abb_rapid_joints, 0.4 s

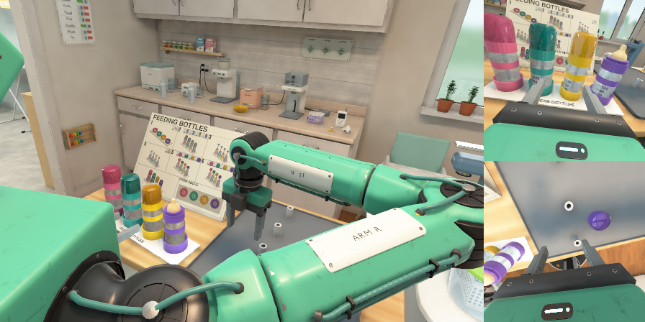R joints 111 62 -105 125 -80 87 -95, 460 -279 138, 0 0 -100, -41 -91 0, 69. L joints 36 43 -78 138 146 65 76, 481 56 74, 91 -40 -10, -41 -91 -1, 77. Torso joints 617. Base. Camera -109 -344 585, 90 13 -42, 17 -98 6
T_ROB_R: MoveAbsJ [110.6,62.2,-104.6,125.0,-80.1,87.5,-94.6], vmax, fine, tool0;
T_ROB_R: g_MoveTo 69.5;
T_ROB_L: MoveAbsJ [36.5,42.5,-77.9,138.2,145.9,64.9,75.9], vmax, fine, tool0;
T_ROB_L: g_MoveTo 76.5;
Set_torso [617.4];
Set_base [0.0,0.0,0.0];

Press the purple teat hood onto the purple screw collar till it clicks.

T_ROB_R: MoveAbsJ [107.4,75.4,-106.0,126.6,-86.2,88.2,-105.4], vmax, fine, tool0;
Set_base [0.0,0.1,0.0];
